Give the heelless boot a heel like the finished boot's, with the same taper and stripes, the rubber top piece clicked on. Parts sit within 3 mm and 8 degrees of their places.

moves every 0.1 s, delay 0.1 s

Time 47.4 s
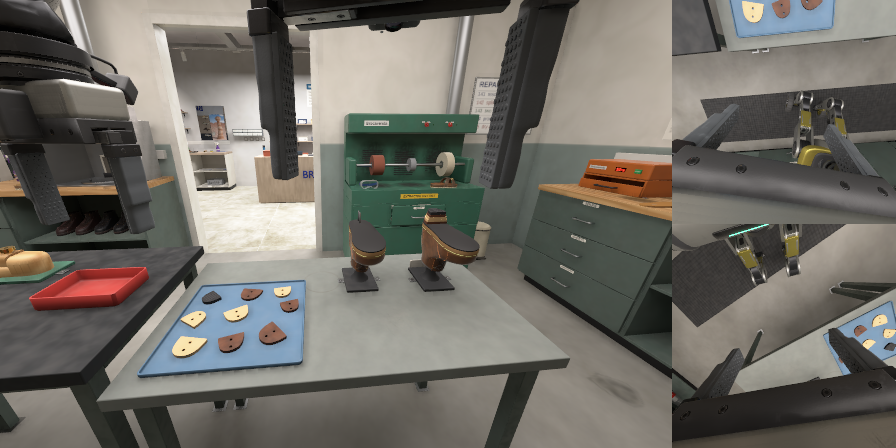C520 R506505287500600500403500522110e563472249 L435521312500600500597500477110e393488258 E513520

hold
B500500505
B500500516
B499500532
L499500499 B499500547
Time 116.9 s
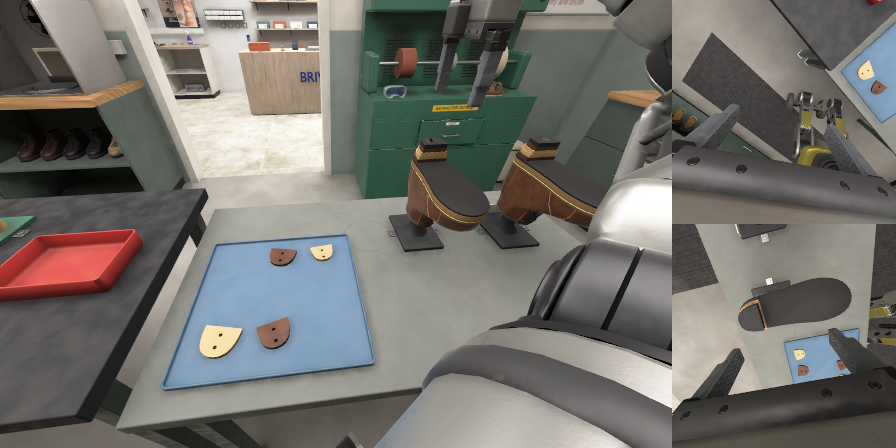C540 R553525372500600500512500401110e588502317 L393514235500600500579500561110e408481168 E462540

done
